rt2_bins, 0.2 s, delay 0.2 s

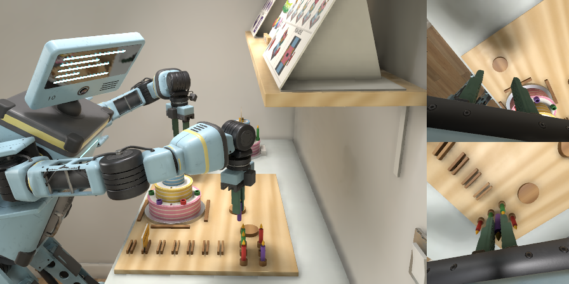R 633 -186 140, 1 0 -100, 44 90 0, 11. L 421 278 197, 1 0 -100, 71 -71 0, 50. Base. Camera 628 -1207 676, -5 95 -32, 100 5 -2

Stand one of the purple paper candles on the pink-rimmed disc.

0 96 146 132 128 128 171 234 128 128 128 128 128 128 139 128 128 128
